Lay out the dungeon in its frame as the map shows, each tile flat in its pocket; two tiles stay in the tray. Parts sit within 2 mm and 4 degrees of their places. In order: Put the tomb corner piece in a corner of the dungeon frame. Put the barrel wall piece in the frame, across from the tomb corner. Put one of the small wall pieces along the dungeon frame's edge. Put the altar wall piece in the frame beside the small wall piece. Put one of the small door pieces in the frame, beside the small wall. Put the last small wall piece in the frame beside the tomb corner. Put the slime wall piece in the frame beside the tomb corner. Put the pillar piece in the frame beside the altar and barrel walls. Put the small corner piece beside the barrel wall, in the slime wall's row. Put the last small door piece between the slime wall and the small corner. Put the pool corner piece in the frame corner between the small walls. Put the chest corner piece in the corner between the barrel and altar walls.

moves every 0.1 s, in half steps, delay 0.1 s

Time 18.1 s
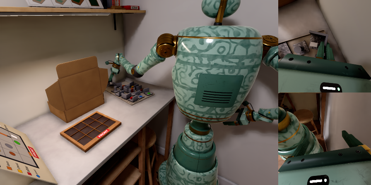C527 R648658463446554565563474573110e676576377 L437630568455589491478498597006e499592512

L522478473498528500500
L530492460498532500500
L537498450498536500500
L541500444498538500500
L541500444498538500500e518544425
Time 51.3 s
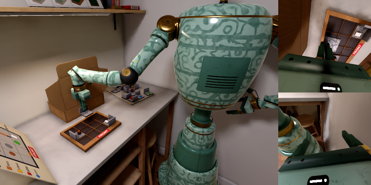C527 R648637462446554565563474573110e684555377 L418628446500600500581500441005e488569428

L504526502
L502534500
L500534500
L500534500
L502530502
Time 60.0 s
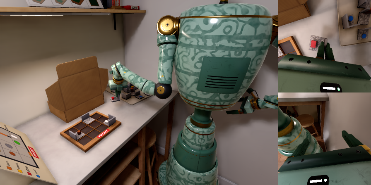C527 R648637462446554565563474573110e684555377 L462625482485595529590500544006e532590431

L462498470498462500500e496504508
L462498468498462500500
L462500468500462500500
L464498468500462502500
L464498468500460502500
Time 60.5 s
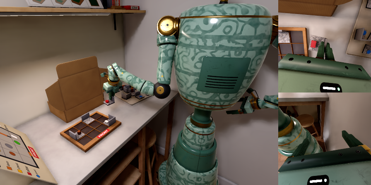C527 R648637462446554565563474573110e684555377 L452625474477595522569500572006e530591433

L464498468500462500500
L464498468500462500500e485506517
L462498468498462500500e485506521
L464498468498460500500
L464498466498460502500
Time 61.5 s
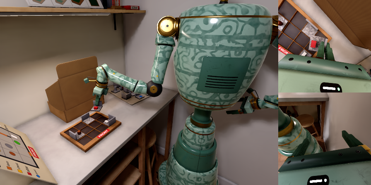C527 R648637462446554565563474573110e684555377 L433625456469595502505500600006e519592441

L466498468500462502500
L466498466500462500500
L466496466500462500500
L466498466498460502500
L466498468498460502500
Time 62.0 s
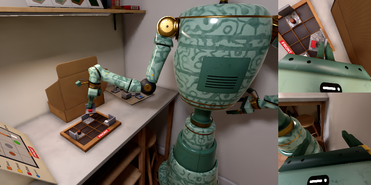C527 R648637462446554565563474573110e684555377 L425625448470595492473500596006e512591445

L466498468500462500500
L466498468500462500500
L468500466500462500500
L468502468500462502500
L470506468498462502500
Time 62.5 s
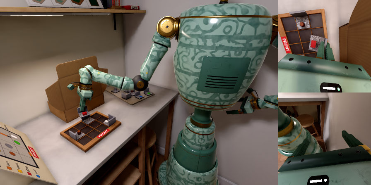C527 R648637462446554565563474573110e684555377 L416625440475595482441500581006e502587449

L473508472498462500500
L479506477500466500500
L487504485500474502500
L492502492500484502500
L496500496500492500500
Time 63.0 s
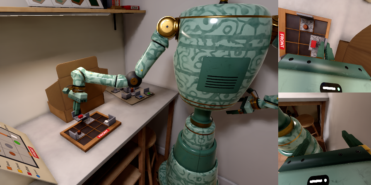C527 R648637462446554565563474573110e684555377 L410627434481595475420500561006e493583451

hold
hold
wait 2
L500506496
L496512492
L496524492500498500500
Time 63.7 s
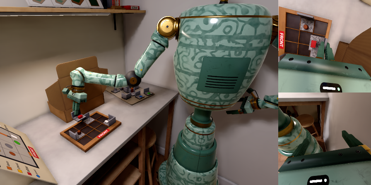C527 R648637463446554565563474573110e684555377 L410628433481595475419500559006e492582451

L498534496
L500542498
L500540500
L502536500
L502528500
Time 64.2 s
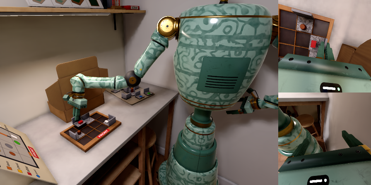C527 R648637462446554565563474573110e684555377 L409638432482595475419500558006e492581449

L500518500
L500508500
L500502500
L500502500
hold
hold
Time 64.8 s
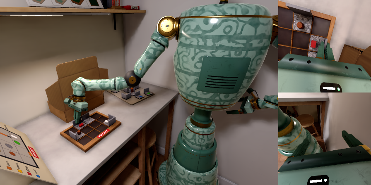C527 R648637462446554565563474573110e684555377 L409641432481595475419500558006e492581449

L500502500500500500511
hold
hold
hold
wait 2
L500492500
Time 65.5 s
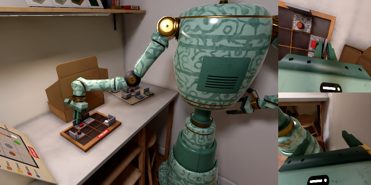C527 R648637462446554565563474573110e684555377 L409641432482595475419500558017e492581449

L500482500
L502466500
L502454502
L511454513500502500500
L525462525500504500500e525520515
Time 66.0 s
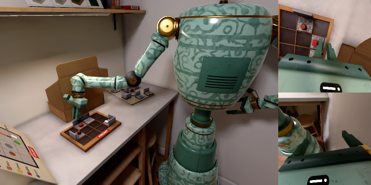C527 R648637462446554565563474573110e684555377 L410632433481595475419499559017e493582450

L546476545500506500500e543532524
L563490562500508500500e558540537
L574498574500508500500e569540548
L578502580500508498500e573536550
L580504583500506498500e573530550
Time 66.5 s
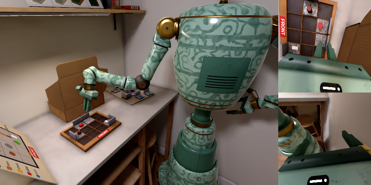C527 R648637462446554565563474573110e684555377 L424629447479595476423499563017e505590457

L579504585500508500500
L577502586500508500500
L573502584500508498500
L571502586500508498500e566506540
L569502586500508500500e564502534
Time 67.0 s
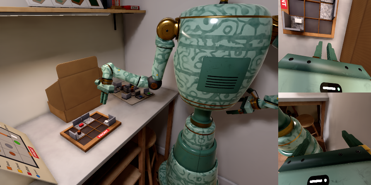C527 R648637463446554565563474573110e684555377 L444630468478595477427499569017e524596470

L567502586500508500500e560500533
L565502588500508500500e554498533
L561502588500508500500e548494531
L557502587500508500500e544492531
L555502587500508500500e538490532
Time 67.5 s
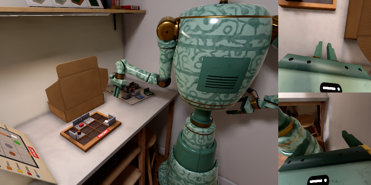C527 R648637463446554565563474573110e684555377 L463630493475594479433499574017e542595480

L553502589500508500500e534488532
L549502589500508500500e528488532
L547502589500508500500e522488533
L545504591500508500500e518486533
L543504591500506500500e514484535
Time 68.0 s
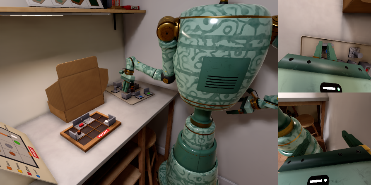C527 R648637463446554565563474573110e684556377 L474631514474594480438499578017e549593486

L541506588500508500500e510484533
L539508584500508500500e506486532
L534510574500508500500
L525508557500506500500
L516506539500506500500
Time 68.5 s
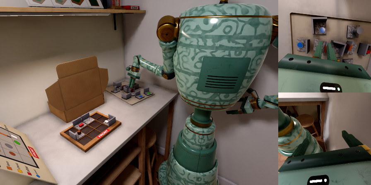C527 R648637463446554565563474573110e684555377 L484633536472594480443500582017e551589495

L509504523
hold
hold
hold
hold
hold
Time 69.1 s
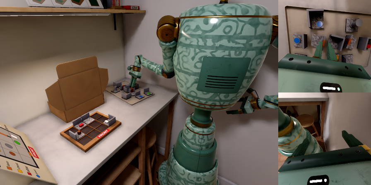C527 R648637463446554565563474573110e684555377 L486633540472594481445500583017e551588497

L498506496
L494514492
L494526492502498502500
L496532494
L498534496
L498530498
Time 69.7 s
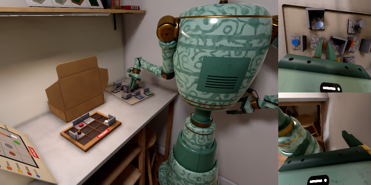C527 R648637463446554565563474573110e684555377 L485638538471594481444499583017e550589495

L500520500
L500510500
L500504500
hold
hold
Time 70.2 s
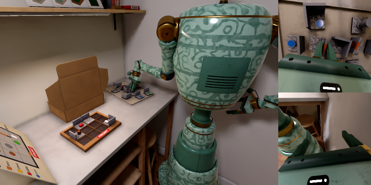C527 R648637463446554565563474573110e684555377 L485643538471594482444499583017e548590493

L500500500500500500483
hold
hold
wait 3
L500490500
L500478500e502500502
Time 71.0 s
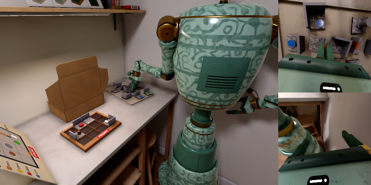C527 R648637463446554565563474573110e684555377 L485643538471594481444499583006e548590493

L500458500e506496508
L498442498
L496436492500504498500
L491442481498510500500
L476458459498518500500
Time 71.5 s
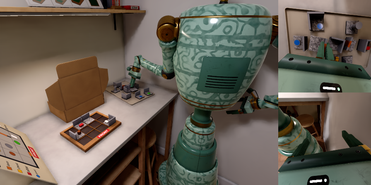C527 R648637463446554565563474573110e684555377 L485630537471594483446499584006e552588496

L465476438498526500500
L456490419500530500500e478530431
L453496407500532500500e463536406
L451498403500532500500e450532391
L451500405498530500500e450522391
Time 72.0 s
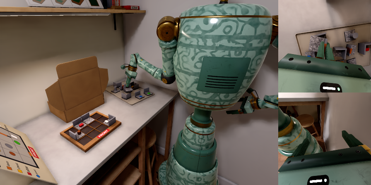C527 R648637463446554565563474573110e684555377 L476626521467594489466499594006e547594482

L451500405498530500500e458512397
L451498403500532498500e466504400
L453498401500532498500e468496398
L453498403500530500500
L455498401500530500500
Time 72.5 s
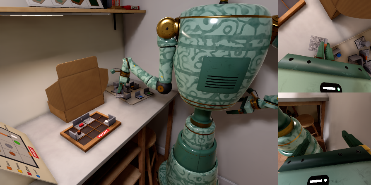C527 R648637463446554565563474573110e684555377 L463625496466594499495500600006e537597455

L456498399500532500500
L456498399500532500500
L456498399500530500500
L458500399500530500500
L458500399500532500500
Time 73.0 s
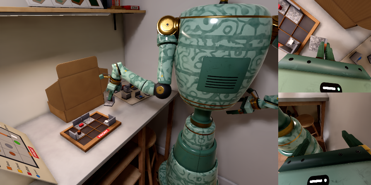C527 R648637462446554565563474573110e684555377 L451625469467594508523499597006e530589428

L460502398500532500500
L461506402500532500500
L467508418500530502500e486470465
L472506432498528502500e485478477
L482504457498520500500
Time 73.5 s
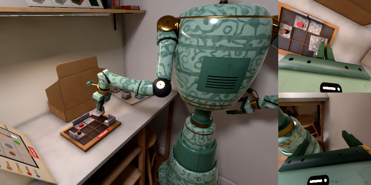C527 R648637462446554565563474573110e684556377 L440626443471594519552499586006e525576411

L491502475498514500500
hold
L500500498
hold
hold
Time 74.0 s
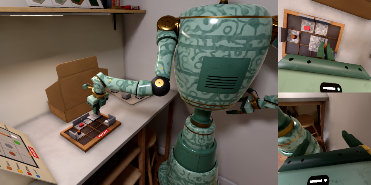C527 R648637462446554565563474573110e684555377 L438627438472594520559500581006e524575410

hold
L500506504502500500500
L498514508
L498524508
L498534506500498502500
L500540502
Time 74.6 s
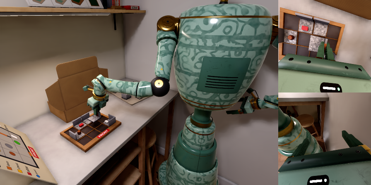C527 R648637462446554565563474573110e684555377 L438631439472594521559499581006e524576411

L500540502
L500536500
L500530500
L500518500
L500508500
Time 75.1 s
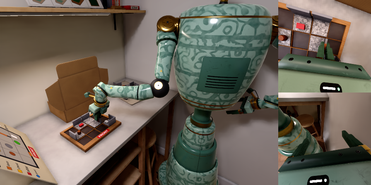C527 R648637462446554565563474573110e684555377 L437641439471594521558500581006e524580415

hold
hold
hold
L500504500500500500511
hold
hold
